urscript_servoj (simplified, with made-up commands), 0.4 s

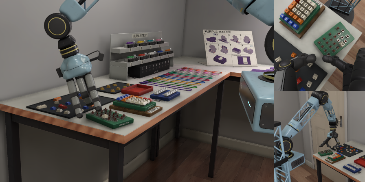R joints 20 46 27 98 -28 66 -89, 659 -50 44, -36 -14 -92, -34 94 -1, 17, tips 0 -22 158, 30 123 159, 0 19 160, -30 124 157. Torso joints 454. Camera 286 900 340, 21 -95 -24, -97 -23 4
servoj([0.3467, 0.8022, 0.4636, 1.7040, -0.4960, 1.1460, -1.5505])
rq_move(226)
set_thumb([0.000, -0.022, 0.158])
set_index([0.030, 0.123, 0.159])
set_middle([0.000, 0.019, 0.160])
set_ring([-0.030, 0.124, 0.157])
set_torso([0.454])

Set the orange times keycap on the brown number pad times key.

servoj([0.3708, 0.8587, 0.4191, 1.5691, -0.3852, 1.1934, -1.4179])
set_index([0.030, 0.126, 0.156])
